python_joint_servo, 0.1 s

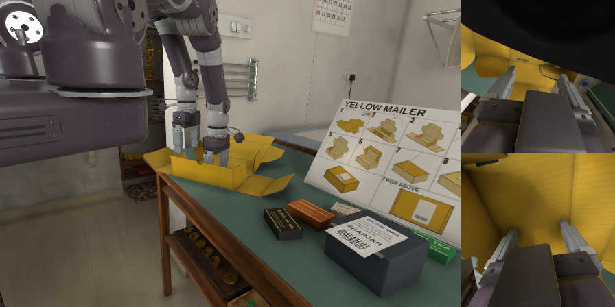R joints -24 62 23 67 0 28 -82, 479 -1 15, 0 0 -100, 96 27 0, 89. L joints -12 41 29 90 2 21 -64, 438 104 85, -2 -1 -100, -96 -27 2, 89. Torso joints 743. Base. Camera -98 -565 328, 72 63 -30, 67 -75 4
right.servo_j([-0.419, 1.082, 0.404, 1.163, 0.005, 0.493, -1.430])
right.gripper.move(0.089)
left.servo_j([-0.213, 0.714, 0.499, 1.571, 0.037, 0.373, -1.119])
left.gripper.move(0.089)
torso.move(0.743)
base.move(0.000, 0.000, 0.000)

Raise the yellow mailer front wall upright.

right.servo_j([-0.417, 1.061, 0.415, 1.184, 0.010, 0.479, -1.440])
right.gripper.move(0.090)
left.servo_j([-0.207, 0.744, 0.502, 1.547, 0.008, 0.348, -1.113])
torso.move(0.741)
